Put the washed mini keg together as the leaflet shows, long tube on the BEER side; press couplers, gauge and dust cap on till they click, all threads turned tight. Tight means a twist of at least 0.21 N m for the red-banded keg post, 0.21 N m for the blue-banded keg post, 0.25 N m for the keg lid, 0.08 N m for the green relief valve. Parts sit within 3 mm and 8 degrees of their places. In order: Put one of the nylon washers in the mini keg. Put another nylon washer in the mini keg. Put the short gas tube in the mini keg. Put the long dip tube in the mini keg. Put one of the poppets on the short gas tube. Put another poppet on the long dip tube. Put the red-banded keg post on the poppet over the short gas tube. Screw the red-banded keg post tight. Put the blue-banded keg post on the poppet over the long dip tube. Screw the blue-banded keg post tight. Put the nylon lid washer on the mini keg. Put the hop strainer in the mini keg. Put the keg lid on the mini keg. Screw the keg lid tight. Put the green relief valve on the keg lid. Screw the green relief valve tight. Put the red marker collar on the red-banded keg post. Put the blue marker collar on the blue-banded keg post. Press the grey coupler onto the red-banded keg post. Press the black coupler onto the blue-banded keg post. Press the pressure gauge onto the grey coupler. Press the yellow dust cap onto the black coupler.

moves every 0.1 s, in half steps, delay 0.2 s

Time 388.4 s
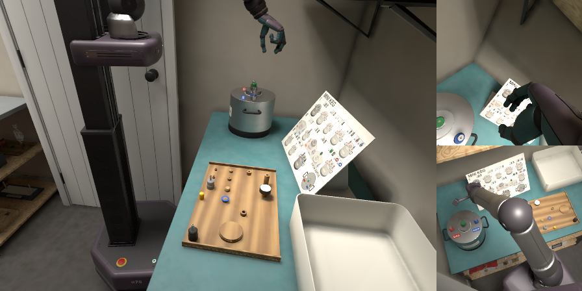C531 R552545528500600500600500499031t515524625i524570626m506569625r490540566l479539559e462432510

R469470495500484500500
hold
hold
hold
R499498498501500502500
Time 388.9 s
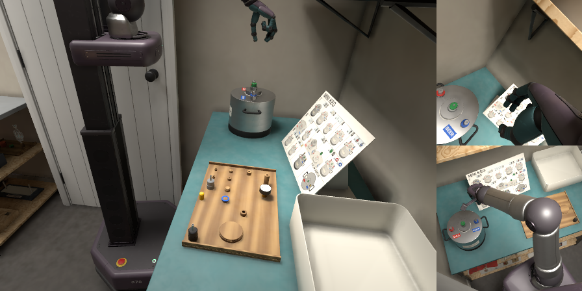C531 R543536527501600500599499517031t515524625i524570626m506569625r490540566l479539559e452427498

hold
hold
hold
R496498497
B498500500
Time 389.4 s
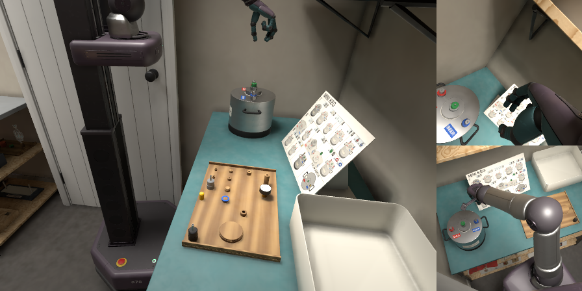C531 R543536527500600500599500517031t515524625i524570626m506569625r490540566l479539559e453427497

B491502500
B481504500
B470507500
B460508500
B451510500
B444512500
